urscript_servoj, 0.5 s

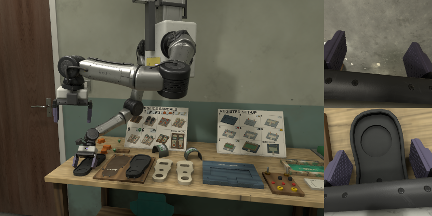R joints 9 5 -26 65 47 -43 119, 461 -48 26, 32 58 -75, 87 -48 0, 94. L joints 49 57 -49 100 72 -93 115, 518 372 385, 6 -7 -100, -99 13 -7, 94. Torso joints 595. Base. Camera 548 1230 576, -38 -91 -19, -92 38 1
servoj([0.1563, 0.0920, -0.4464, 1.1403, 0.8189, -0.7565, 2.0804]) # right
rq_move(0) # right
servoj([0.8520, 1.0010, -0.8498, 1.7390, 1.2561, -1.6225, 2.0141]) # left
rq_move(0) # left
set_torso([0.595])
set_base([0.000, 0.000, 0.0000])

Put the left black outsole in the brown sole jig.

servoj([0.1570, 0.0917, -0.4464, 1.1405, 0.8188, -0.7573, 2.0806]) # right
rq_move(68) # right
set_base([0.000, 0.000, 0.0001])
